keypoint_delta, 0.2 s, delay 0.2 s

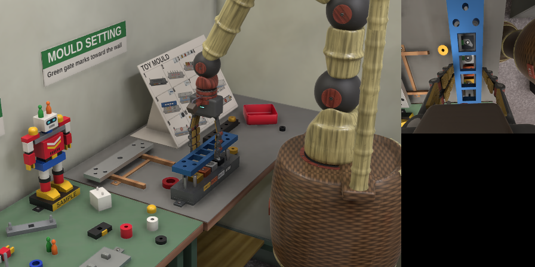R 20 897 1851, 0 100 0, 86 0 -50, 66. Base. Camera 1017, 0 42 91, 100 0 0

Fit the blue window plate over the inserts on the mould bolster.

R500518500508500495493500504 B500500500
